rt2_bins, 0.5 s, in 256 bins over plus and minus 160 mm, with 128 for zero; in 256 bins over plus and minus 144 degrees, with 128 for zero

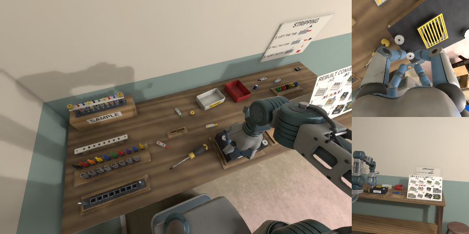R 261 339 135, 0 0 -100, 22 -98 0, 35, tips 0 -27 158, 27 0 157, 0 27 157, -27 0 157. Base. Head 70 58. Camera -36 228 696, 18 50 -85, 94 -34 0

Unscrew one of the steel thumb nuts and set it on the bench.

0 128 128 122 128 128 128 199 128 128 128 128 128 128 128 128 128 128 128 128 128 128 128 128 128
